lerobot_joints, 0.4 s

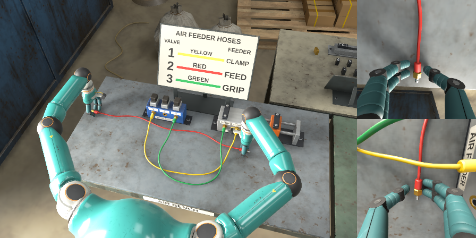R joints 106 67 -68 82 93 -92 36, 597 -264 17, 1 1 -100, 100 5 1, 26, tips 0 -22 146, 12 21 147, -12 21 147. L joints 105 74 -73 52 96 -91 5, 619 478 17, 0 0 -100, -100 -5 0, 27, tips 0 23 145, 12 -21 147, -12 -21 146. Torso joints 368. Base. Camera -278 -295 1246, 60 23 -77, 31 -95 -4
{"right_j1.pos": 106.1, "right_j2.pos": 66.9, "right_j3.pos": -68.3, "right_j4.pos": 81.7, "right_j5.pos": 93.4, "right_j6.pos": -92.0, "right_j7.pos": 36.2, "right_grip.pos": 21, "right_thumb_x.pos": 0.0, "right_thumb_y.pos": -22.3, "right_thumb_z.pos": 145.6, "right_index_x.pos": 11.5, "right_index_y.pos": 21.2, "right_index_z.pos": 146.8, "right_middle_x.pos": -11.5, "right_middle_y.pos": 20.7, "right_middle_z.pos": 146.7, "left_j1.pos": 105.0, "left_j2.pos": 74.3, "left_j3.pos": -73.4, "left_j4.pos": 52.1, "left_j5.pos": 96.4, "left_j6.pos": -90.6, "left_j7.pos": 5.3, "left_grip.pos": 21, "left_thumb_x.pos": 0.0, "left_thumb_y.pos": 22.8, "left_thumb_z.pos": 145.3, "left_index_x.pos": 11.5, "left_index_y.pos": -21.2, "left_index_z.pos": 146.5, "left_middle_x.pos": -11.5, "left_middle_y.pos": -20.9, "left_middle_z.pos": 146.4, "t1.pos": 368.2, "forward.pos": 0.0, "left.pos": 0.0, "turn_left.pos": 0.0}

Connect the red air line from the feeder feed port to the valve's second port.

{"right_j1.pos": 106.0, "right_j2.pos": 66.7, "right_j3.pos": -68.3, "right_j4.pos": 81.7, "right_j5.pos": 93.2, "right_j6.pos": -91.9, "right_j7.pos": 39.4, "right_grip.pos": 15, "right_thumb_x.pos": 0.0, "right_thumb_y.pos": -17.3, "right_thumb_z.pos": 145.5, "right_index_x.pos": 11.5, "right_index_y.pos": 16.2, "right_index_z.pos": 146.8, "right_middle_x.pos": -11.5, "right_middle_y.pos": 15.8, "right_middle_z.pos": 146.7, "left_j1.pos": 104.9, "left_j2.pos": 74.3, "left_j3.pos": -73.3, "left_j4.pos": 52.3, "left_j5.pos": 96.4, "left_j6.pos": -90.5, "left_j7.pos": 5.9, "left_grip.pos": 17, "left_thumb_x.pos": 0.0, "left_thumb_y.pos": 18.9, "left_thumb_z.pos": 145.2, "left_index_x.pos": 11.5, "left_index_y.pos": -15.8, "left_index_z.pos": 146.5, "left_middle_x.pos": -11.5, "left_middle_y.pos": -16.9, "left_middle_z.pos": 146.4, "t1.pos": 368.0, "forward.pos": 0.0, "left.pos": 0.0, "turn_left.pos": 0.0}
